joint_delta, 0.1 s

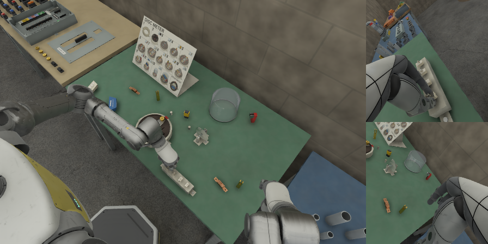R joints 33 106 -41 126 94 -37 7, 525 -439 312, 0 0 -100, 87 50 0, 54, tips 11 2 134, 16 99 135, 7 47 80, -11 43 71. L joints 46 31 -73 112 54 -54 -4, 468 -61 52, 0 0 -100, -2 100 0, 0, tips 17 -40 134, 18 -63 135, 7 -47 72, -11 -44 64. Torso joints 871. Base. Camera 230 -372 1044, 39 36 -84, 68 -73 1

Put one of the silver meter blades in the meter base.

R500500500500500500500501t500500500i500500500m500500500r500500499 L514507510523511483515500t501488496i501511496m500500497r500499498 B500500500
